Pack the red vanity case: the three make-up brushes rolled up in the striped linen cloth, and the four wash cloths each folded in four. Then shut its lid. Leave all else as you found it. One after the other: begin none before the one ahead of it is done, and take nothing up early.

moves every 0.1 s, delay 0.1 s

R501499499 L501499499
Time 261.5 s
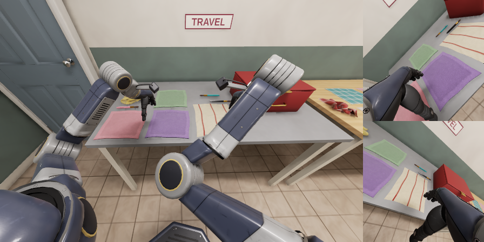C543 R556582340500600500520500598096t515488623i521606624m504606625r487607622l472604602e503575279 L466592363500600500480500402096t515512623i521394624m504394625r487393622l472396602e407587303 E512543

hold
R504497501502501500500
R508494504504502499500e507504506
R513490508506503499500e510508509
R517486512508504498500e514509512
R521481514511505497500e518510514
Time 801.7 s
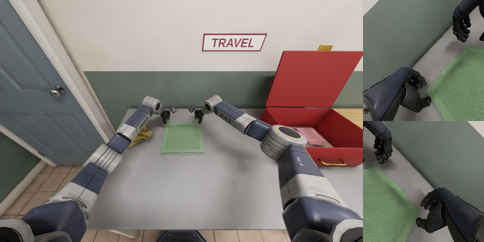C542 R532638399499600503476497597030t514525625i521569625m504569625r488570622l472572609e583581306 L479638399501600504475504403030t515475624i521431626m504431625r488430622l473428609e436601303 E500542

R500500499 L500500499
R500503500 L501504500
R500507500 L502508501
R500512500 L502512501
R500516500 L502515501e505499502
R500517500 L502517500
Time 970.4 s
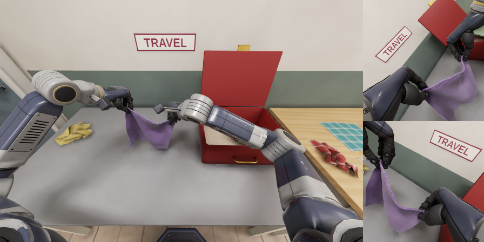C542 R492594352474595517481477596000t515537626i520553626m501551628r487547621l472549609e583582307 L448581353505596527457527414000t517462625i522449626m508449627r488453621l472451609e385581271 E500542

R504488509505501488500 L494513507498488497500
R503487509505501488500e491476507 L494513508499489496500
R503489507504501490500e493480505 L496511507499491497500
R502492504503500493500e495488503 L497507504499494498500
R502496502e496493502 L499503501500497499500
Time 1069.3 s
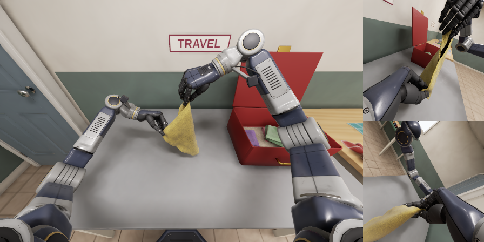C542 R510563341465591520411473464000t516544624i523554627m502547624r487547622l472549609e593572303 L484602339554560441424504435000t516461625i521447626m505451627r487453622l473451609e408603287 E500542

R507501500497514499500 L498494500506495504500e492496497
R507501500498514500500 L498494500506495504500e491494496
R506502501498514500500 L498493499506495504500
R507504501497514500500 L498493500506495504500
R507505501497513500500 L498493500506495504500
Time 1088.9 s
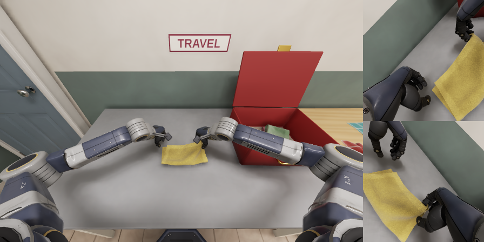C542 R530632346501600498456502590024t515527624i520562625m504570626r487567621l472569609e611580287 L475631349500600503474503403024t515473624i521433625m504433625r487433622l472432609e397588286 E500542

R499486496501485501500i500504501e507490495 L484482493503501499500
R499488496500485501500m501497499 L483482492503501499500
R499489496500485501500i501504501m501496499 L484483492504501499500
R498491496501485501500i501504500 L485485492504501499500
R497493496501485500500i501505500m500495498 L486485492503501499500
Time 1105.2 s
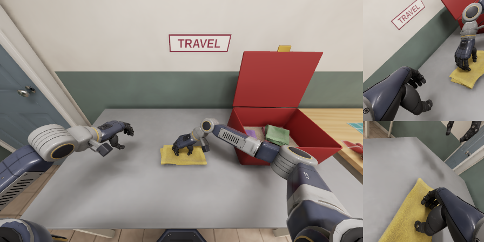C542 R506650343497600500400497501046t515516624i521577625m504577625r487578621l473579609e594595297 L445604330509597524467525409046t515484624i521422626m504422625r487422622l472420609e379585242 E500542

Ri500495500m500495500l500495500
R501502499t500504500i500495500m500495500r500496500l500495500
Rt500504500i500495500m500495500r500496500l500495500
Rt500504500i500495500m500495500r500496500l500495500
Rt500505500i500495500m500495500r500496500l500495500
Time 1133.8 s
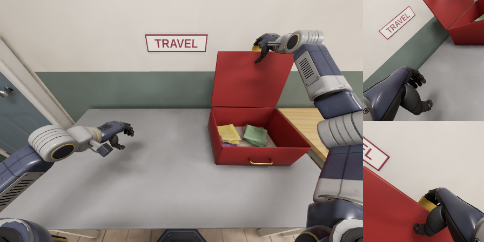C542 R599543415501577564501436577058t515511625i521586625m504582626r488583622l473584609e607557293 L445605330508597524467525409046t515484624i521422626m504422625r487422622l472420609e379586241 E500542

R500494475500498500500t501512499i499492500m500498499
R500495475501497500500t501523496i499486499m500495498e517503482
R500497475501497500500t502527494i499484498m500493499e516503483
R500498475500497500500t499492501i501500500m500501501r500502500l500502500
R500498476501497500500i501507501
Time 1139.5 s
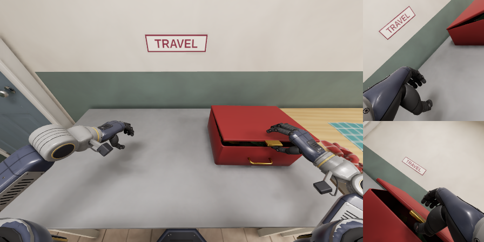C542 R597601327472567569475426562052t515513625i521580625m504580625r488581622l473583609e581636236 L445605330508597524467525409046t515484624i521422626m504422625r487422622l472420609e379586242 E500542

R500507498
R500508498t500502499
R500507498
R500507498
R500507497
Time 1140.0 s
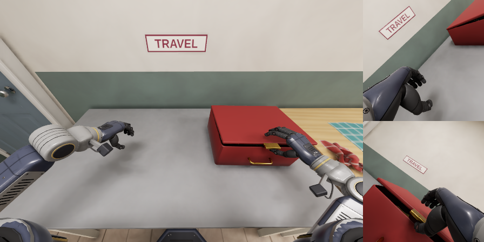C542 R597605326472567569475426562051t515514624i521580625m504580625r488581622l473583609e577638236 L445605330508597524467525409046t515484624i521422626m504422625r487422622l472420609e379586242 E500542

R500507497t500499500
R500507498
R500507498
R500507497
R500507497e491502504
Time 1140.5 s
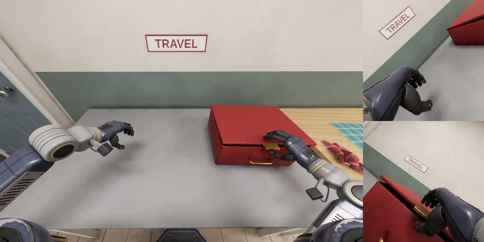C542 R597609326472567568475426562051t515514624i521580625m504580625r488581622l473583609e574638236 L445605330508597524467525409046t515484624i521422626m504422625r487422622l472420609e379586242 E500542

R501506497
R500504498
hold
hold
hold
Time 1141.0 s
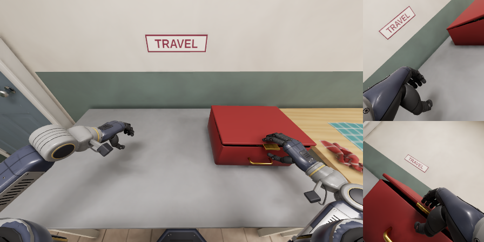C542 R597611325472567569475426562052t515514624i521581625m504582625r488581622l473583609e571639237 L445605330508597524467525409046t515484624i521422626m504422625r487422622l472420609e379586242 E500542

R500501500i499498500m500498500
R500502499
R500503499
R500504500
R500504500m500497500
R500505500i500497501m500496500
R501505500i500496501
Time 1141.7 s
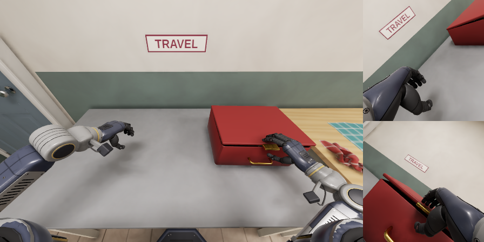C542 R597612325472567569475426562053t515514624i521582625m504582625r488581622l473583609e570639237 L445605331509597524467525409046t515484624i521422626m504422625r487422622l472420609e379586242 E500542

R501505500m500495500
R500506501i500495500
R500507501i500494499m500494499
R500507501m500493499
R500507501i501493499m500492499
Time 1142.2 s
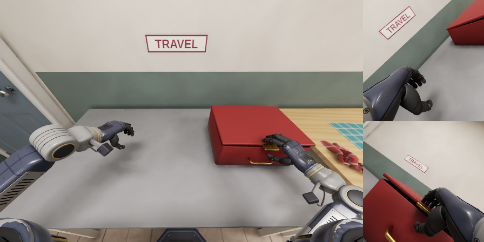C542 R598613325472566570475425561054t515514624i521583626m504584626r488581622l473583609e570639237 L446605331509597524467525409046t515484624i521422626m504422625r487422622l472420609e379586242 E500542

R500508501
R500505500i500498500m500497500
R500506500i500498500
R500506500
R500507501i500497500
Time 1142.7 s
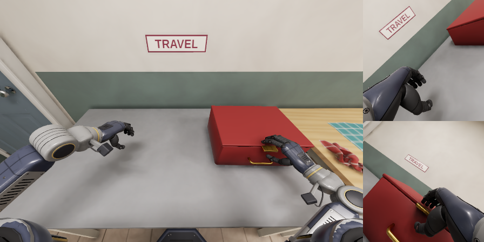C542 R598614325473566570475425561052t515514624i521581625m504582625r488581622l473583609e569640237 L445605331509597524467525409046t515484624i521422626m504422625r487422622l472420609e379586242 E500542

R500507501
R500508501m500494500
Rm500493500
R500508502i500494500
Rm500491500
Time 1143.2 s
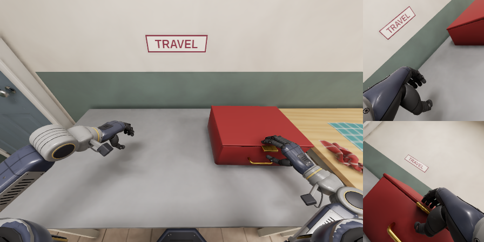C542 R598615325473566570475425561054t515514624i521583625m504584625r488581622l473583609e568640237 L446605331509597524467525409046t515484624i521422626m504422625r487422622l472420609e379586243 E500542

Ri500493500
Rm500490500
Ri500492499m501489499
R500506502t500490500i500503500m501500500r500509500l500510499
R500502501t500481501i500514501m501510501r500517500l499516496
R500497498496499500500i500514501m500514501r500516499l500514495
R500490494496499500500t500489500i500515499m500515500r500510499
R501487487497499500500i500506499
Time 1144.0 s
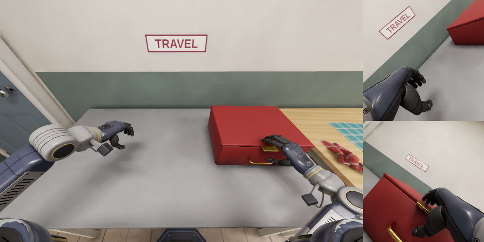C542 R597614324472568568475427563084t515496625i521596626m505594627r488597622l473597606e570639237 L445605330508597524467525409046t515484624i521422626m504422625r487422622l472420609e379586242 E500542

R503489483498498499500i500502499m500503499r500502500
R505490483498498499500
R506490486497498499500e511497503
R505489489496499499500e514497503
R504486491496499498500e517496501
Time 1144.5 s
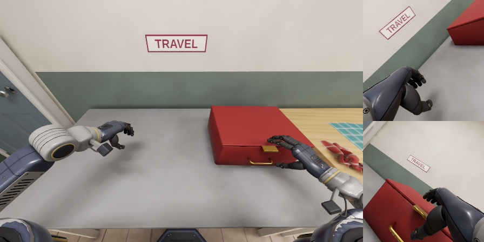C542 R600608316471572563472430566090t515495625i521599625m504599626r488600621l473596607e576638237 L445605330508597524467525409046t515484624i521422626m504422625r487422622l472420609e379586242 E500542

R504484492496500498500
R504483493495500498500
R504482493495500498500
R504481494495500498500
R503481496495500498500
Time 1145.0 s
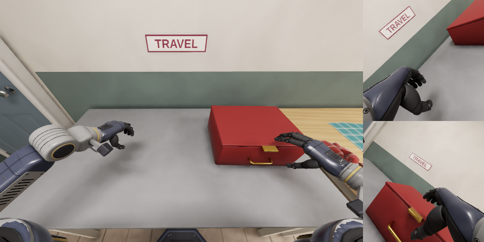C542 R602599312474578556469438572090t515495625i521599625m504599626r488600621l473596607e588633238 L445605330508597524467525409046t515484624i521422626m504422625r487422622l472420609e379586242 E500542

R503481497496500498500
R502482498495500498500
R502482499495500498500
R502482500494501497500e527480498
R502482500494501497500e529477496
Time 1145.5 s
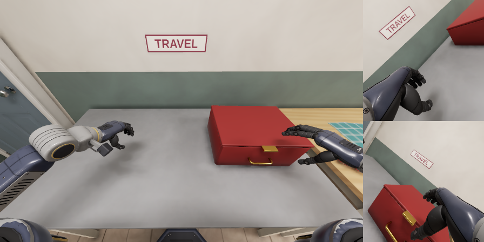C542 R603589311478585548467447578090t515495625i521599625m504599626r488600621l473596607e603624238 L445605330508597524467525409046t515484624i521422626m504422625r487422622l472420609e379586242 E500542

R502481500494501497500
R501481501494501497500
R500484501495501498500
R500488500496501498500
R500492499497501499500
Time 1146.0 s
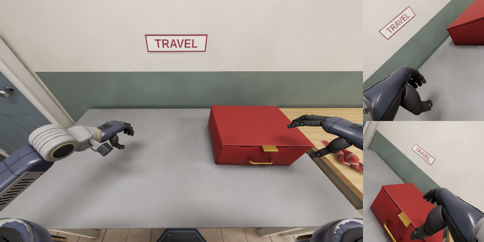C542 R604580311483591538466458584090t515495625i521599625m504599626r488600621l473596607e615612240 L445604330508597524467525409046t515484624i521422626m504422625r487422622l472420609e379586242 E500542

hold
hold
hold
hold
hold
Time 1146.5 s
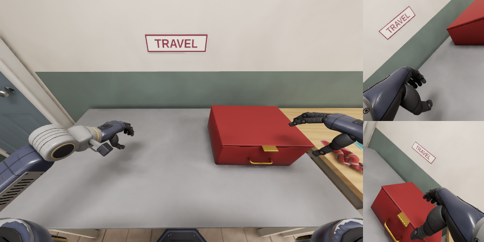C542 R604579311484592537466460585090t515495625i521599625m504599626r488600621l473596607e616611240 L445604330508597524467525409046t515484624i521422626m504422625r487422622l472420609e379586242 E500542

hold
hold
hold
hold
hold
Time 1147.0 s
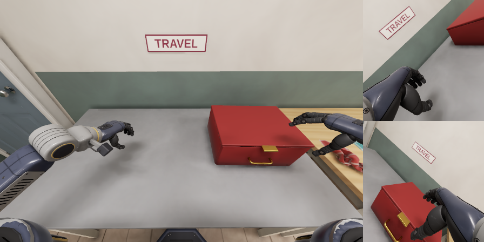C542 R604579311484592537466460585090t515495625i521599625m504599626r488600621l473596607e616611240 L445604330508597524467525409046t515484624i521422626m504422625r487422622l472420609e379586242 E500542

done
